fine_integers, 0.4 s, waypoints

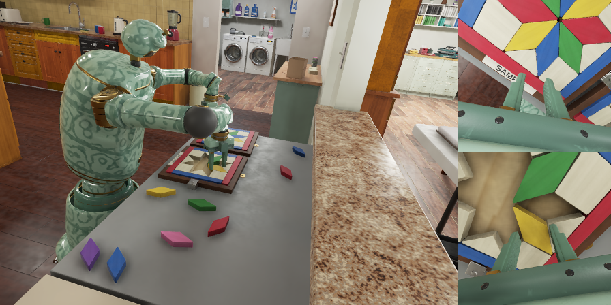R 493 -105 38, 0 0 -100, 89 45 0, 46. L 457 238 85, -1 -1 -100, 19 -98 1, 29. Base. Camera 435 -1143 592, 9 90 -43, 99 -6 8
49300,-10534,3839,16463,26734,-26,4552,45727,23754,8525,31181,2928,-104,2923,0,0,0

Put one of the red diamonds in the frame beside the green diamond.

49186,-12530,6839,16490,26783,-10,4552,45720,23764,8538,31132,2929,-148,2923,4,8,-1
